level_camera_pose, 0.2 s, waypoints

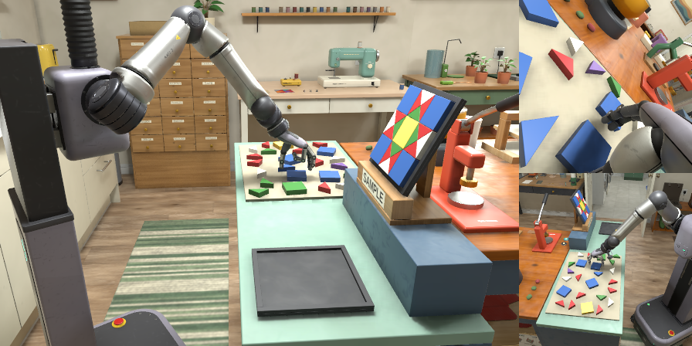R 106 423 1163, 0 100 0, 100 0 -4, 70, tips 13 -2 105, 20 81 106, 5 81 105, -8 33 56. Base. Camera 1269, 0 36 93, 100 0 0
R527606541500600500600500496070t500500500i500500500m500500500r500500500 B500500500

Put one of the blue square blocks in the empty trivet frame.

R527607540500600500600500496070
